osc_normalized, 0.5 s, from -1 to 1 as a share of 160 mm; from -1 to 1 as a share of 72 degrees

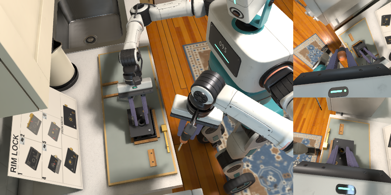R 483 27 992, 10 54 -84, 98 -19 0, 31. L 384 222 1165, 12 -12 -99, 80 -57 17, 28. Base. Camera 565 574 1932, -12 -56 -82, -94 34 -9

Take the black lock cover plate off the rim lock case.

[0.537, -0.174, -0.032, 0.000, 0.000, 0.000, 1.00, 0.000, 0.000, 0.000, 0.000, 0.000, 0.000, 1.00, 0.000, 0.000, 0.000]
